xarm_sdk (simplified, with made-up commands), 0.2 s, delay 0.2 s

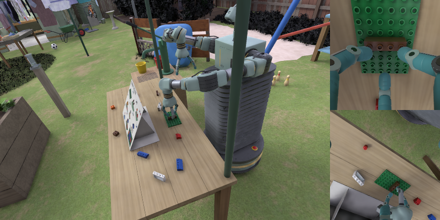R 349 -159 268, 0 0 -100, 0 100 0, 142, tips 0 -82 147, 71 41 147, -71 41 147. L 552 23 55, 0 1 -100, -93 -38 0, 40, tips 0 28 147, 24 -14 147, -24 -14 147. Base. Camera 821 915 802, -20 -78 -60, -92 36 -16
right.set_servo_cartesian([349.0, -158.6, 268.1, 179.9, -0.1, -180.0])
right.set_gripper_position(850)
right.move_thumb(0.0, -81.8, 146.7)
right.move_index(70.7, 40.8, 146.7)
right.move_middle(-70.7, 40.8, 146.7)
left.set_servo_cartesian([552.3, 23.1, 55.4, -179.8, 0.3, -67.8])
left.set_gripper_position(236)
left.move_thumb(0.0, 27.7, 146.6)
left.move_index(24.1, -13.8, 146.9)
left.move_middle(-23.8, -14.1, 146.7)
base.move(0.0, 0.0, 0.0)

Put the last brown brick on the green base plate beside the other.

right.set_servo_cartesian([366.8, -182.4, 247.9, 179.9, -0.2, -165.2])
right.set_gripper_position(713)
right.move_thumb(0.0, -67.5, 146.5)
right.move_index(57.0, 33.4, 146.6)
right.move_middle(-57.0, 33.4, 146.6)
left.set_servo_cartesian([545.7, 31.7, 89.5, -179.8, 0.3, -67.8])
left.set_gripper_position(238)
left.move_index(25.0, -14.0, 147.7)
left.move_middle(-23.5, -13.9, 146.8)
base.move(0.0, 0.1, 0.0)
